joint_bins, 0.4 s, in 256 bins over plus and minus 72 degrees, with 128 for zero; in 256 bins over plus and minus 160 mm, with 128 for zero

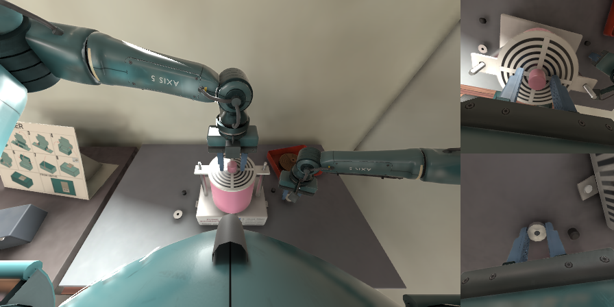R joints 80 50 -111 109 -106 66 -100, 396 -224 23, -1 -1 -100, 30 95 -1, 28. L joints 112 13 -107 104 -71 75 85, 380 -5 230, 0 0 -100, 0 -100 0, 46. Torso joints 428. Base. Head 0 46. Camera 110 0 557, 70 0 -72, 0 -100 0

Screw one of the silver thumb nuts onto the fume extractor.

143 131 136 140 141 144 112 0 130 129 131 127 131 131 127 107 128 128 128 128 128 128
